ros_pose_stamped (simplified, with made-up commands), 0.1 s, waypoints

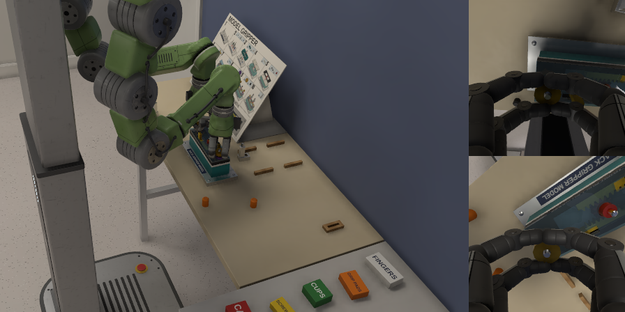R 336 -69 81, 0 0 -100, 52 86 0, 0, tips 19 -9 129, 18 2 128, -18 9 129, -18 -3 128. L 336 82 85, 0 0 -100, 7 -100 0, 0, tips 19 4 128, 18 -10 130, -18 -2 128, -18 11 131. Base. Camera -235 -1213 1050, 38 70 -60, 90 -42 8
right_pose: {position: {x: 0.3358, y: -0.0692, z: 0.0815}, orientation: {x: -0.269, y: -0.963, z: 0.000, w: 0.001}}
right_gripper: {position: 0.0000}
right_thumb: {thumb_x: 0.0186, thumb_y: -0.0093, thumb_z: 0.1292}
right_index: {index_x: 0.0184, index_y: 0.0023, index_z: 0.1281}
right_middle: {middle_x: -0.0184, middle_y: 0.0093, middle_z: 0.1293}
right_ring: {ring_x: -0.0184, ring_y: -0.0026, ring_z: 0.1278}
left_pose: {position: {x: 0.3355, y: 0.0818, z: 0.0848}, orientation: {x: -0.999, y: -0.034, z: 0.002, w: 0.000}}
left_gripper: {position: 0.0000}
left_thumb: {thumb_x: 0.0188, thumb_y: 0.0041, thumb_z: 0.1279}
left_index: {index_x: 0.0184, index_y: -0.0100, index_z: 0.1304}
left_middle: {middle_x: -0.0184, middle_y: -0.0023, middle_z: 0.1282}
left_ring: {ring_x: -0.0184, ring_y: 0.0111, ring_z: 0.1308}
base: {forward: 0.0000, left: 0.0000, turn_left: 0.000}

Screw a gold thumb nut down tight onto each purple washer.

right_pose: {position: {x: 0.3360, y: -0.0694, z: 0.0827}, orientation: {x: -0.322, y: -0.947, z: 0.000, w: 0.002}}
right_thumb: {thumb_x: 0.0186, thumb_y: -0.0014, thumb_z: 0.1259}
right_index: {index_x: 0.0184, index_y: -0.0047, index_z: 0.1231}
right_middle: {middle_x: -0.0184, middle_y: -0.0037, middle_z: 0.1232}
right_ring: {ring_x: -0.0184, ring_y: 0.0044, ring_z: 0.1229}
left_pose: {position: {x: 0.3345, y: 0.0818, z: 0.0833}, orientation: {x: -1.000, y: 0.019, z: -0.002, w: 0.000}}
left_thumb: {thumb_x: 0.0180, thumb_y: 0.0018, thumb_z: 0.1255}
left_index: {index_x: 0.0184, index_y: 0.0036, index_z: 0.1232}
left_middle: {middle_x: -0.0184, middle_y: 0.0037, middle_z: 0.1236}
left_ring: {ring_x: -0.0184, ring_y: -0.0037, ring_z: 0.1232}
base: {forward: -0.0002, left: -0.0007, turn_left: -0.001}
